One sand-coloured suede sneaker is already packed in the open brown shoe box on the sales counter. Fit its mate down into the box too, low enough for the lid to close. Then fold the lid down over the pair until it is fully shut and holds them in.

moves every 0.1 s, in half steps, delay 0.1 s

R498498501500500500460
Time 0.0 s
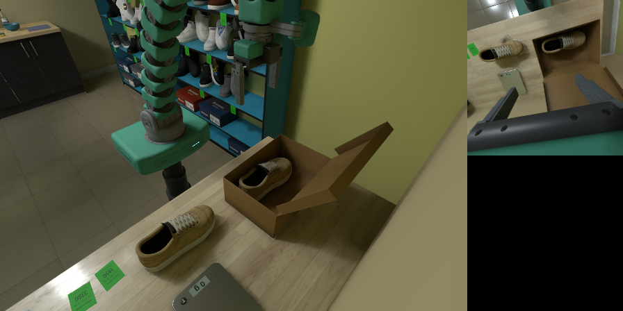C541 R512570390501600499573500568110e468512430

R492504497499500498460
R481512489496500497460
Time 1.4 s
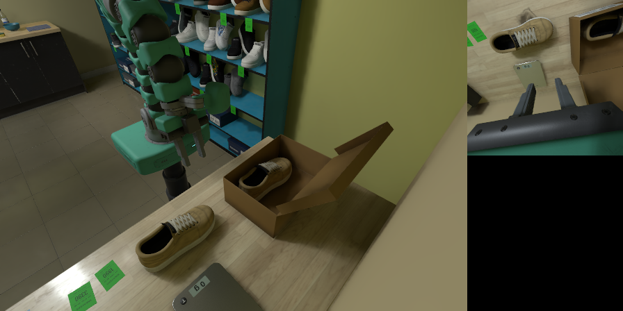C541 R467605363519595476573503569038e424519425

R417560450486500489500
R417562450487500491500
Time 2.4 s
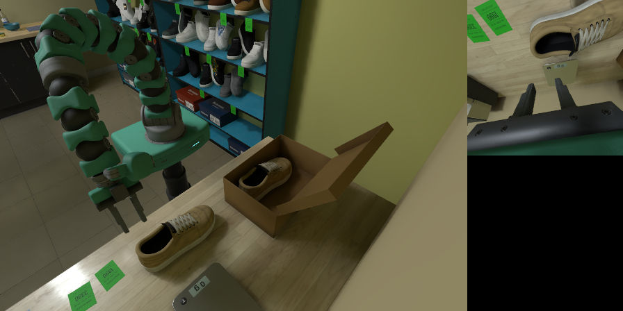C541 R429641339534584457573506568038e385549410

R484568481
R491552491
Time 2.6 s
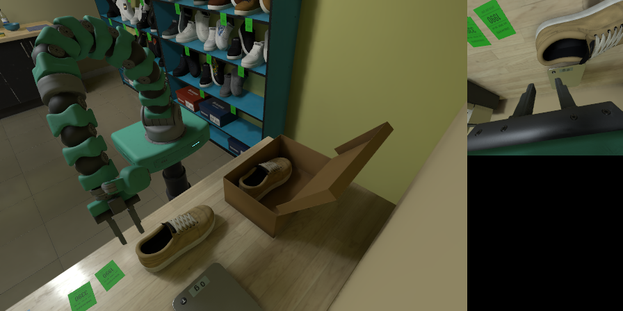C541 R427649337534583456573507568038e384554406

R496526493
R499508498
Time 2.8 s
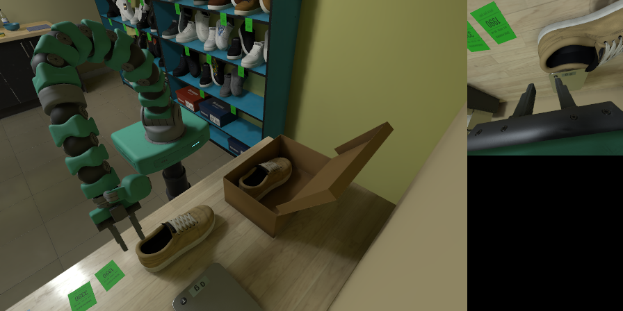C541 R427652336534583455573507568038e384556404

R498500501500500500500
hold
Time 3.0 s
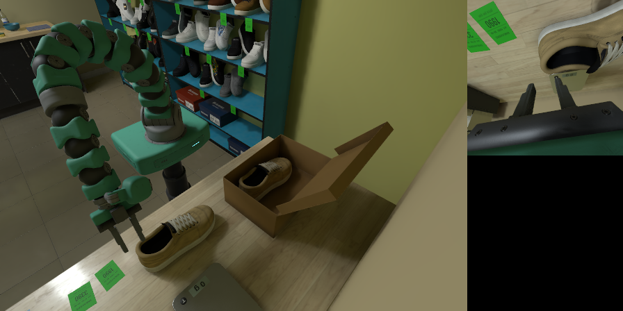C541 R427652336534583455573507568038e384556404

R498498501
R500506500
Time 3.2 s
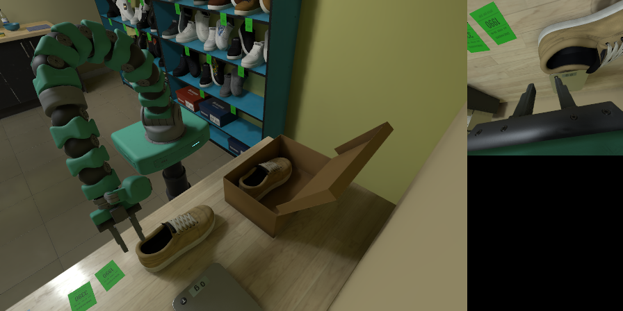C541 R427652336534583455573507568038e384556404

R501518497
R503532496
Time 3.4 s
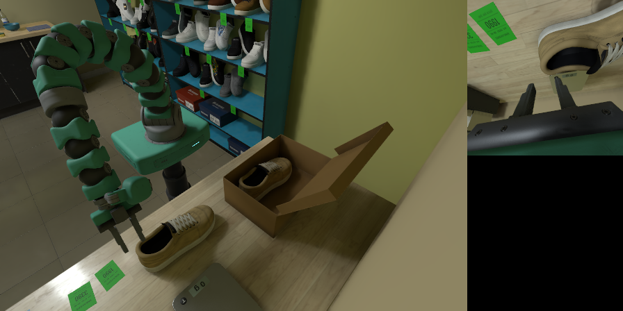C541 R427654336534583455573507568038e384557403

R504540496499500498500
R504544496
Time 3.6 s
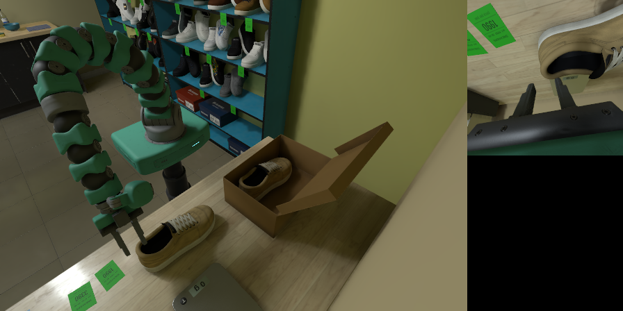C541 R427659336534583455573506568038e384560400

R504542494
R503536496
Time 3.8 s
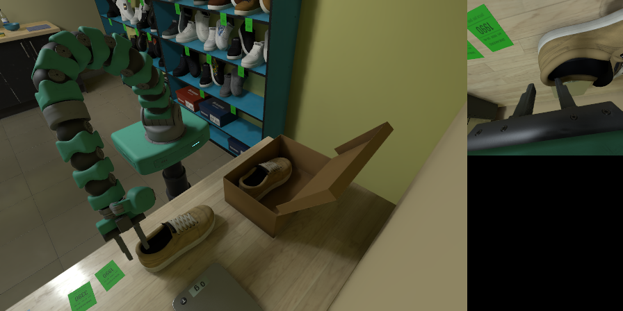C541 R428663335534582455573506568038e384564398

R504530498
R502518499
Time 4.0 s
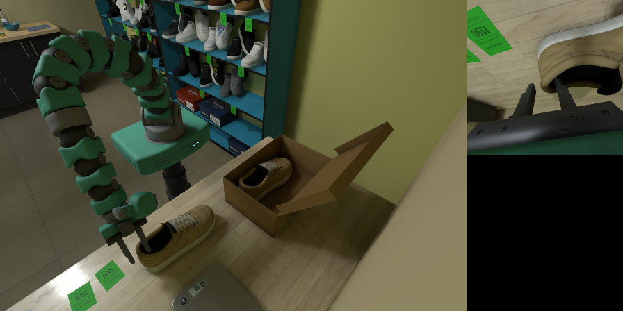C541 R428667335534582455573506568038e385566396

hold
hold
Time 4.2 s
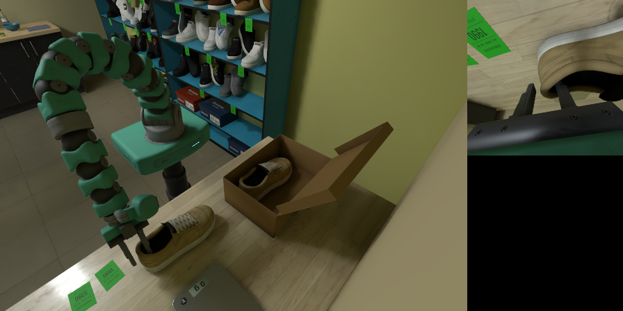C541 R428668334534582455573506568038e385567395

R499496503500502500462
R500498500
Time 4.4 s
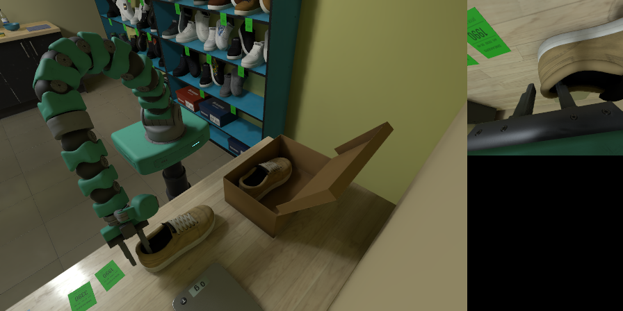C541 R428668334534582455574507567038e385566395

hold
hold
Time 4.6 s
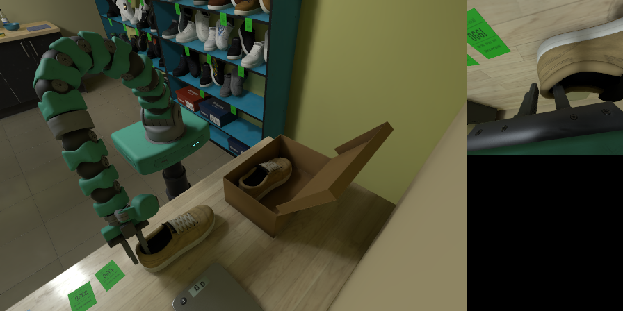C541 R428668334534582455574507567018e386566395

hold
hold
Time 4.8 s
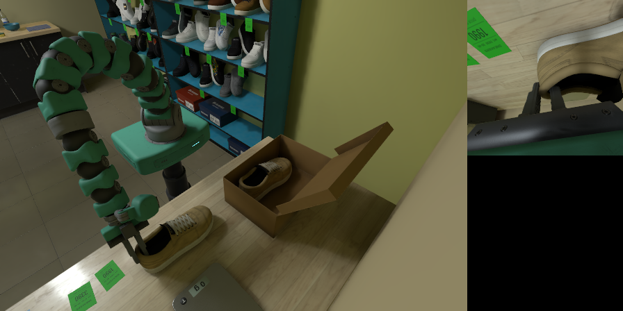C541 R428668334533582454574507567017e386566395

hold
hold
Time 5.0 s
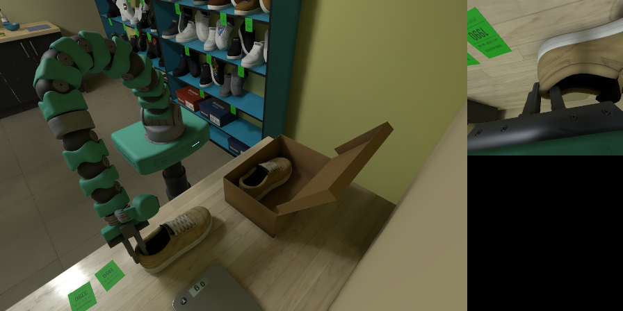C541 R428668334533582454574508567016e386566395

hold
hold
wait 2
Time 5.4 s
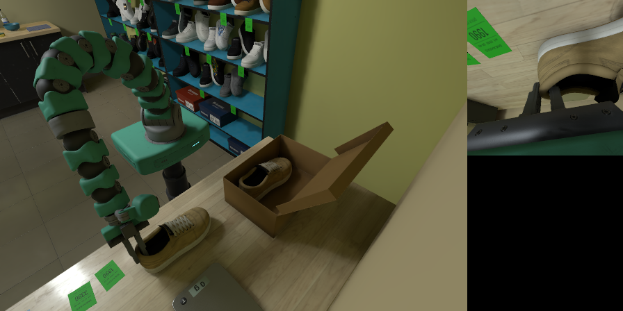C541 R428668334533582454574508567016e386566395

R501494502
hold
hold
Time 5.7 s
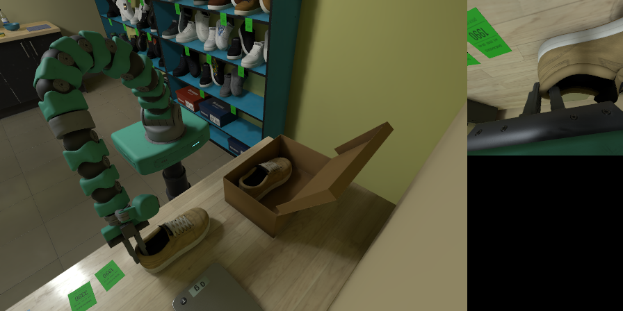C541 R428668334533582454574508567016e386566395

hold
R499480503
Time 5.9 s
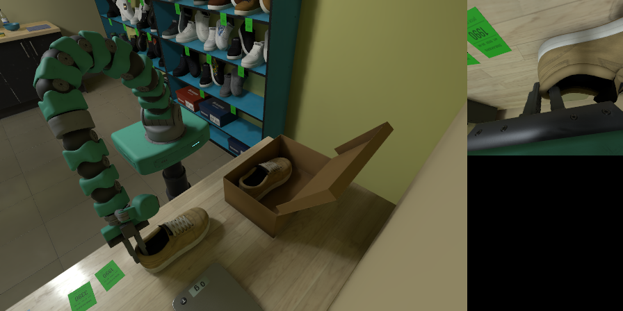C541 R428668334533582454574508567015e386566395

R502460504
R510436506
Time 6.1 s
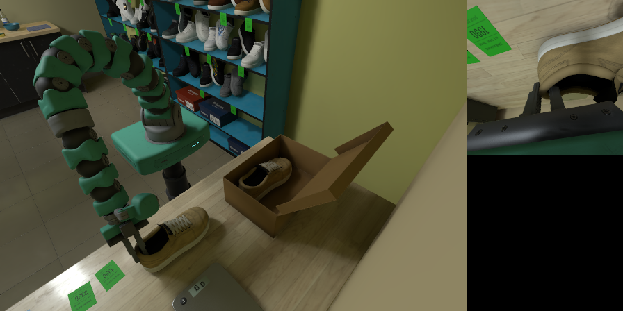C541 R428664335533583454574508567015e386563397

R518420509
R531404513
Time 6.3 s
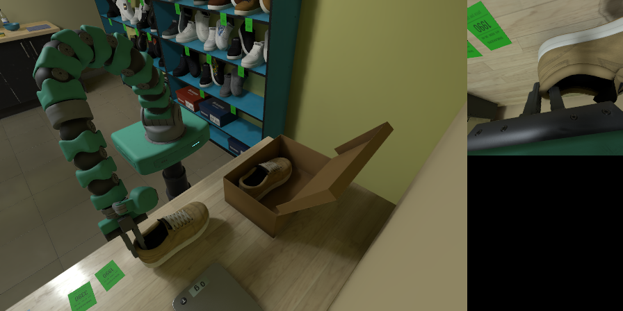C541 R430656335533583454574507567015e387558400

R542398521502498499500
R552398523
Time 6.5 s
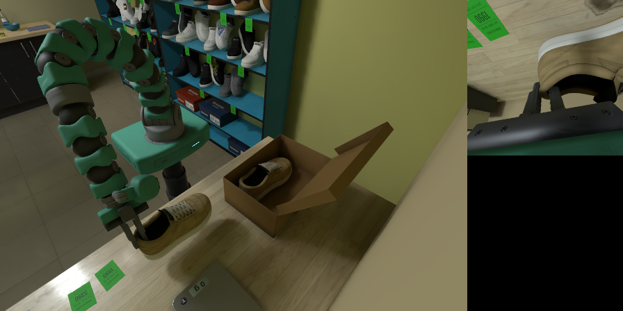C541 R434646338533583455573507567015e391550405

R557404525
R568412528499498498500
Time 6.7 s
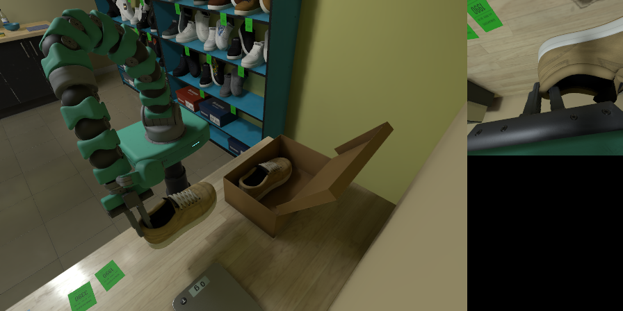C541 R440636340533583455573507568015e396543410

R578426535
R590446540
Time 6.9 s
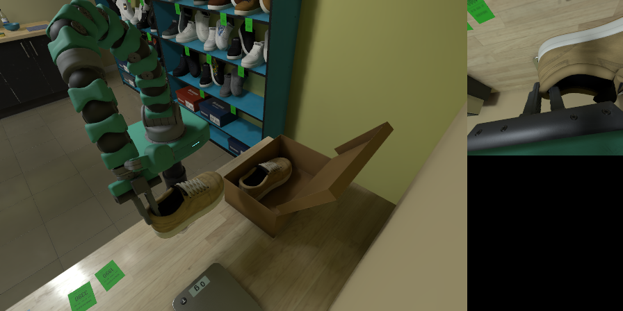C541 R448629344534583455573508568015e402537414

R599464544
R602486547
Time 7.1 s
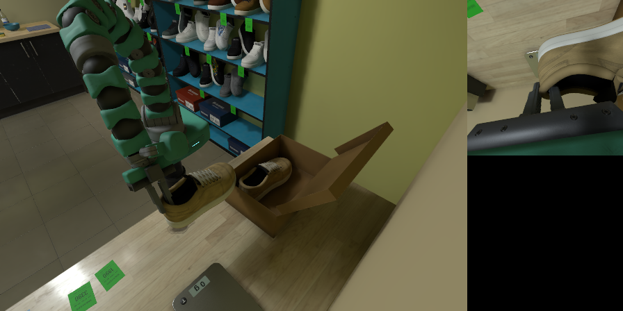C541 R458625348533583455573508568015e411533417

R604498551
R604502551501496497500
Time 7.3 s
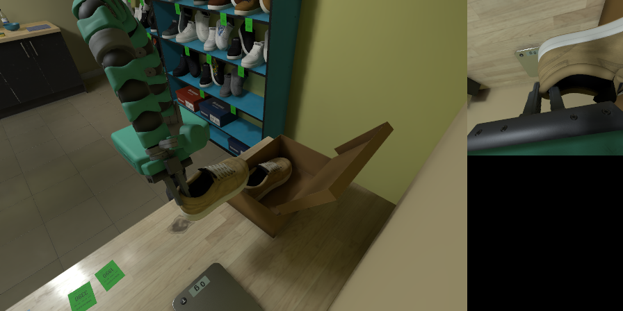C541 R469625353533583455573508568015e422531420

R603500549
R606500550503496496500
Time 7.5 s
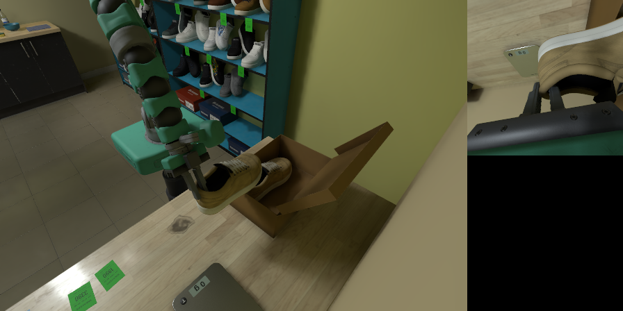C541 R480625358534583455572508569015e432530423

R606502550
R605502548
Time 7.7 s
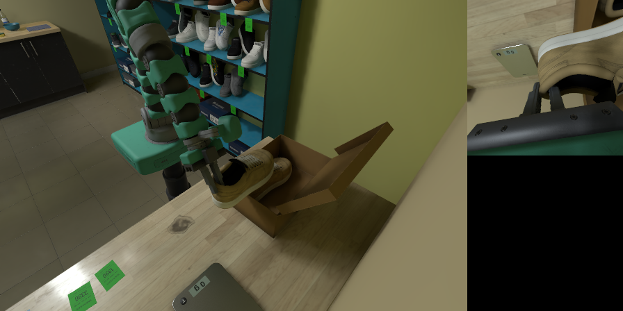C541 R491626363534583456572507569015e442529426

R605500548501496497500
R608500549
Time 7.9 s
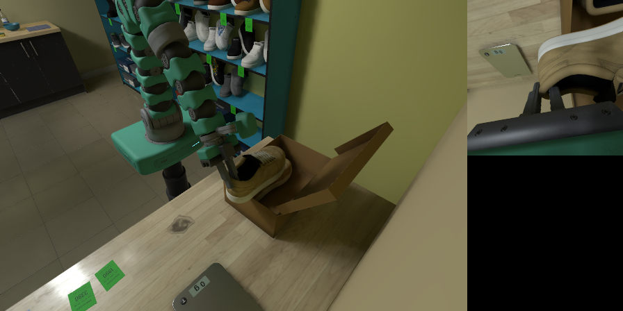C541 R501627368534583456572508569015e452529430

R605502548
R594504544
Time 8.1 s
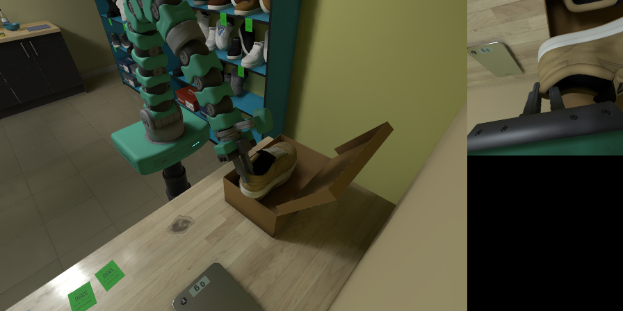C541 R512627373534583456571508570015e462530434

R581502540
R560498530
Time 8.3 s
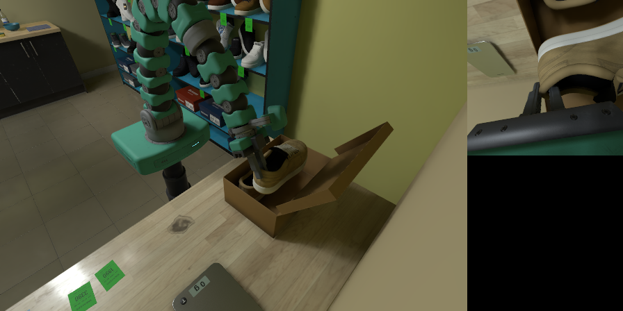C541 R521628377534583456571508570015e469532438

R541498520501498497500
R521498510
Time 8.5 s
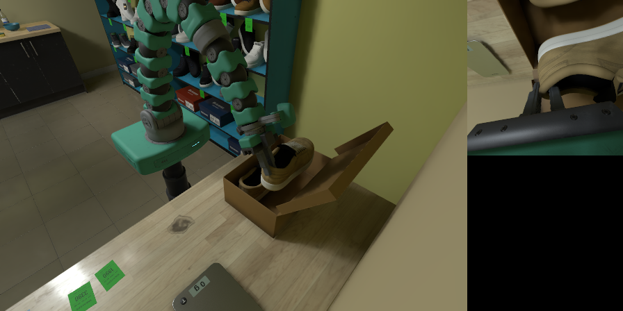C541 R526628379535583456571508570015e473532440

hold
hold
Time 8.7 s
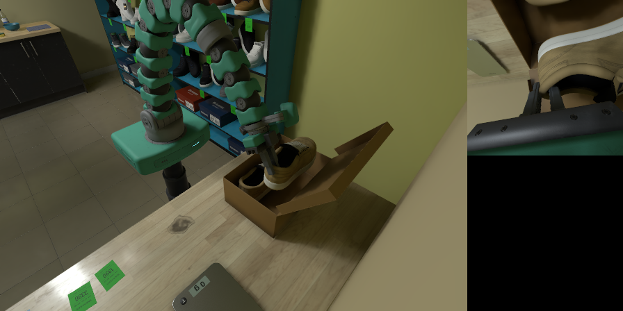C541 R527628380535583456571508570015e473532440

R498496501503500496500
hold
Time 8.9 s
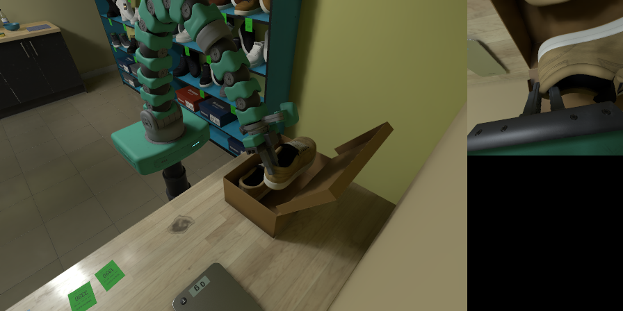C541 R527628380535583456571507570015e473532440

R500498500
R503512501
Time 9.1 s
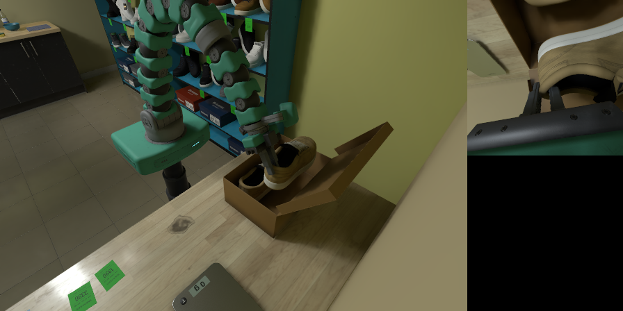C541 R527628380536583456571507570015e473532439

R503528501501502497500
R503542501499504498500
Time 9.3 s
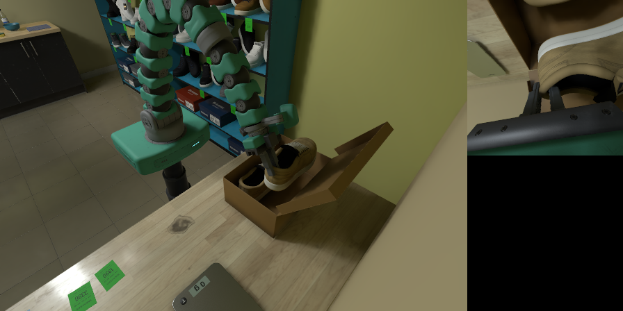C541 R527632379535582456571507570015e475534439

R504550500499504498500
R504562500
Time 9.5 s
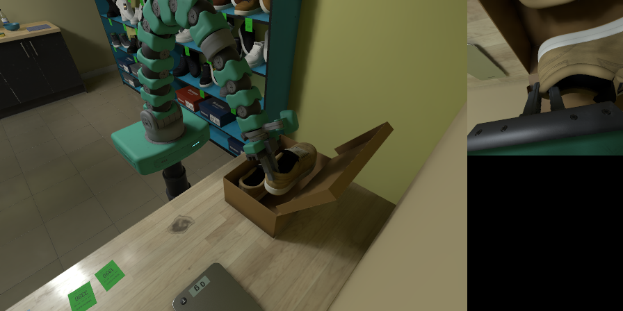C541 R528637379534582454573508568015e479538439

R504570500
R504574500
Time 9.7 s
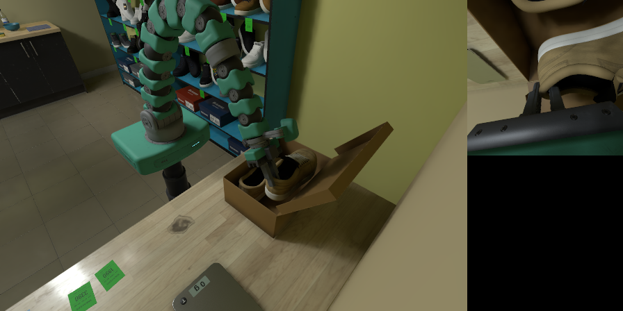C541 R528645379534582454573508568015e483543438

R502572499
R502560499
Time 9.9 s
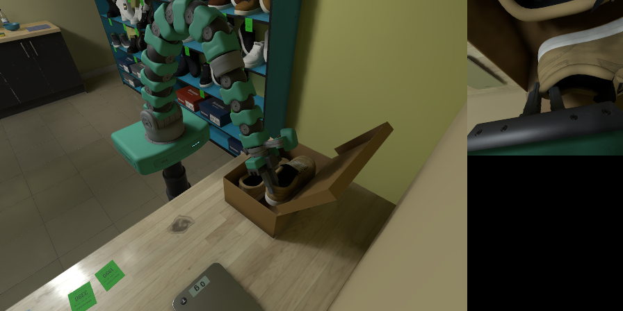C541 R529653378534582454573508568015e488549435

R500552500
R503544501
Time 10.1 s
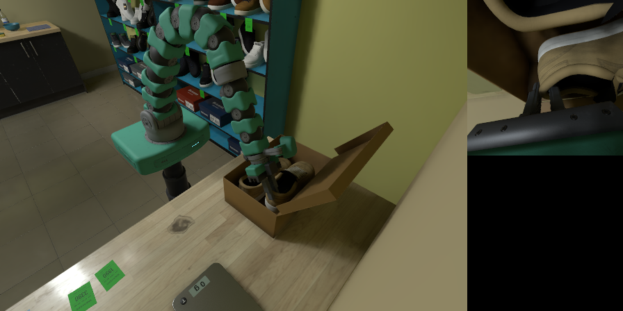C541 R529659378534582454573508568015e490553434

R501538502
R499530503
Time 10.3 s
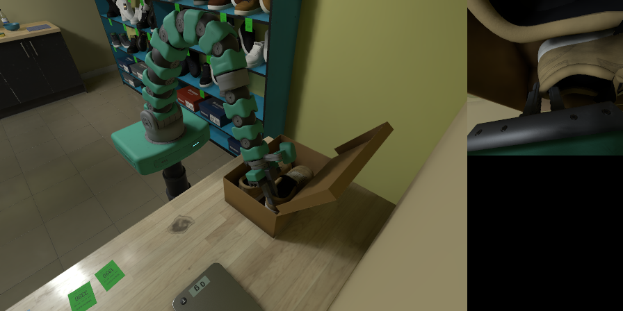C541 R529664378534582454573508568015e493557433

R499526503
R499516503
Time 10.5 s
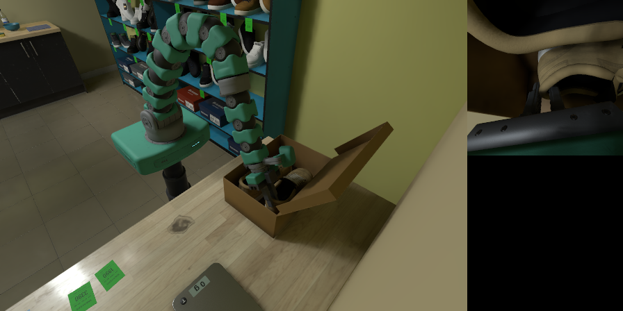C541 R529667378534582454573508568015e494559432

hold
hold
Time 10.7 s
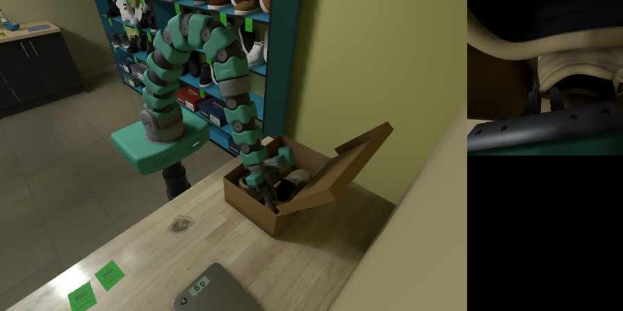C541 R529667378535581453572508568015e495560432

R500496500501500497500
hold
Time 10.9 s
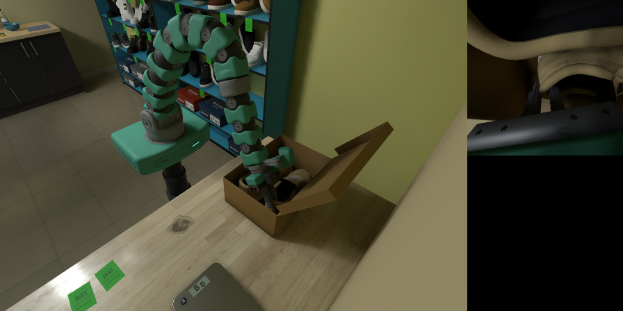C541 R529667378535581453572508568015e494560433

hold
hold
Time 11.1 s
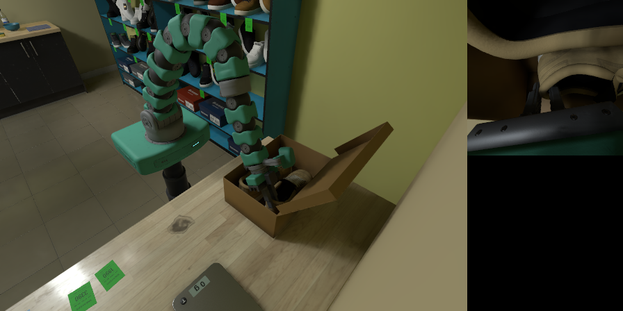C541 R529667378535581453573508568015e494560433

hold
R498498501500500500523
hold
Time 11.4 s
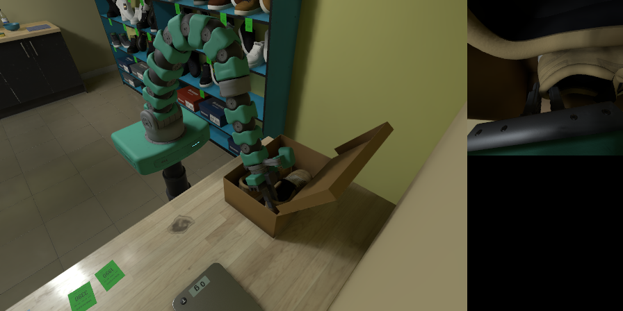C541 R529667378535581453573508568015e495560433

hold
hold
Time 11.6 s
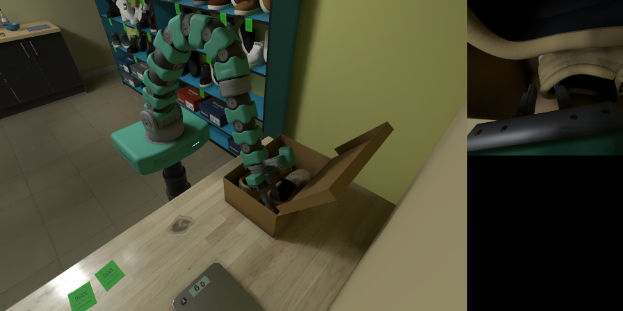C541 R529667378535581453573509568038e495560433

R499494503
R497484504503500501500
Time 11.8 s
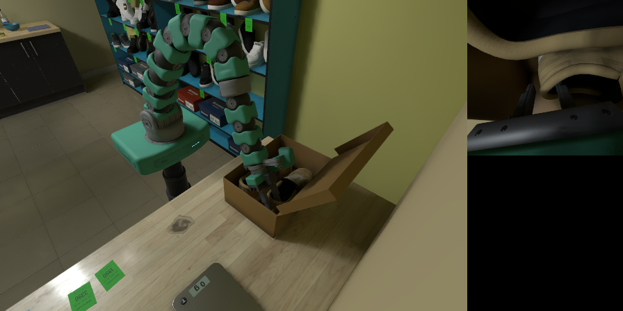C541 R529667378535581453573508568038e494560433

R496466504
R494442505
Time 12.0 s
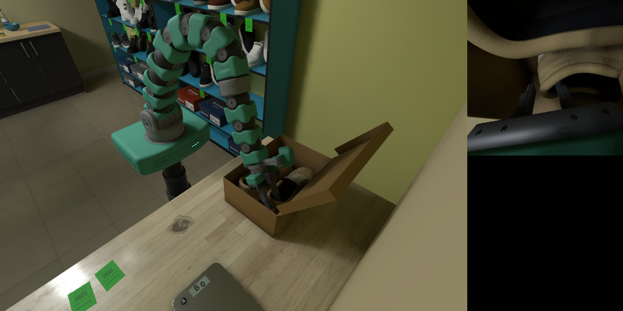C541 R529665378534582454572508568038e493557433

R502422508498494501500
R520410508495484507500
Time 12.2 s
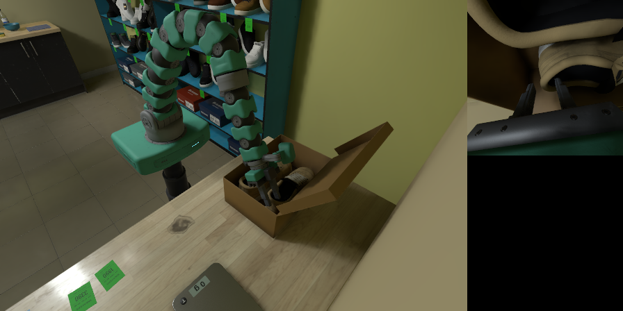C541 R529659379535582454572508569038e489551435

R535412507493474513500
R543422505492468515500
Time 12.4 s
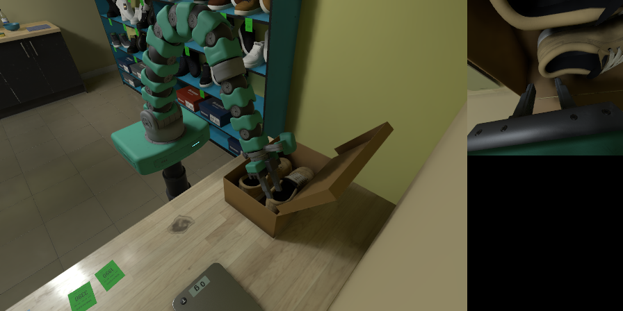C541 R531649380535582455567512574038e486545437

R543428505489468514500
R548430507489466514500
